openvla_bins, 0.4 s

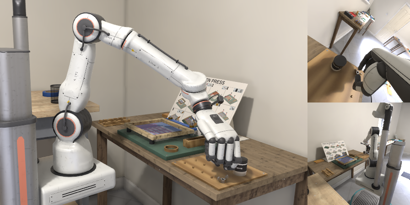R 219 215 1074, -2 98 18, 52 17 -84, 7, tips 24 46 155, 25 87 157, 9 62 105, -14 57 94, -31 56 84. Base. Camera 455, 3 -98 -20

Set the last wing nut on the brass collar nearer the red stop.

129 135 113 129 135 129 13 128 128 128 128 128 128 128 128 128 128 128 128 128 128 128 128 128 128
